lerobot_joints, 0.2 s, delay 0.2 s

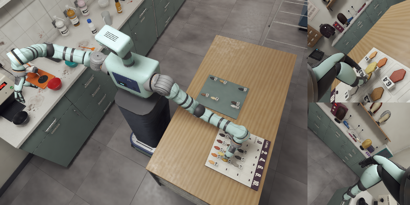R joints 101 89 -55 95 133 -115 71, 441 -344 1429, 0 0 -100, 100 0 0, 81, tips 13 -10 103, 18 89 104, 3 90 105. L joints -9 39 77 67 96 -116 -34, 131 714 950, 5 -3 -100, -100 2 -5, 11, tips 13 -21 105, 13 -53 105, 6 -38 53. Torso joints 375. Base. Camera 553 593 2213, -39 -33 -86, -48 87 -12
{"right_j1.pos": 100.8, "right_j2.pos": 88.5, "right_j3.pos": -54.5, "right_j4.pos": 95.1, "right_j5.pos": 132.7, "right_j6.pos": -115.0, "right_j7.pos": 70.8, "right_grip.pos": 100, "right_thumb_x.pos": 12.6, "right_thumb_y.pos": -10.3, "right_thumb_z.pos": 103.3, "right_index_x.pos": 17.8, "right_index_y.pos": 89.0, "right_index_z.pos": 104.3, "right_middle_x.pos": 3.4, "right_middle_y.pos": 89.6, "right_middle_z.pos": 105.3, "left_j1.pos": -9.0, "left_j2.pos": 39.4, "left_j3.pos": 76.8, "left_j4.pos": 66.7, "left_j5.pos": 96.4, "left_j6.pos": -115.7, "left_j7.pos": -33.9, "left_grip.pos": 14, "left_thumb_x.pos": 12.8, "left_thumb_y.pos": -21.2, "left_thumb_z.pos": 104.6, "left_index_x.pos": 12.9, "left_index_y.pos": -52.6, "left_index_z.pos": 105.3, "left_middle_x.pos": 5.5, "left_middle_y.pos": -37.6, "left_middle_z.pos": 53.3, "t1.pos": 374.7, "forward.pos": 0.0, "left.pos": 0.0, "turn_left.pos": 0.0}

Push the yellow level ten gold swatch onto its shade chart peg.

{"right_j1.pos": 100.8, "right_j2.pos": 88.6, "right_j3.pos": -54.5, "right_j4.pos": 95.2, "right_j5.pos": 132.7, "right_j6.pos": -115.0, "right_j7.pos": 70.8, "right_grip.pos": 100, "right_thumb_x.pos": 12.6, "right_thumb_y.pos": -10.3, "right_thumb_z.pos": 103.3, "right_index_x.pos": 17.8, "right_index_y.pos": 89.0, "right_index_z.pos": 104.3, "right_middle_x.pos": 3.4, "right_middle_y.pos": 89.6, "right_middle_z.pos": 105.3, "left_j1.pos": 1.5, "left_j2.pos": 49.3, "left_j3.pos": 72.2, "left_j4.pos": 44.7, "left_j5.pos": 84.9, "left_j6.pos": -102.9, "left_j7.pos": -46.3, "left_grip.pos": 0, "left_thumb_x.pos": 13.8, "left_thumb_y.pos": -34.3, "left_thumb_z.pos": 101.5, "left_index_x.pos": 14.7, "left_index_y.pos": -41.2, "left_index_z.pos": 101.6, "left_middle_x.pos": 5.5, "left_middle_y.pos": -37.7, "left_middle_z.pos": 53.3, "t1.pos": 374.6, "forward.pos": 0.0, "left.pos": 0.0, "turn_left.pos": 0.0}
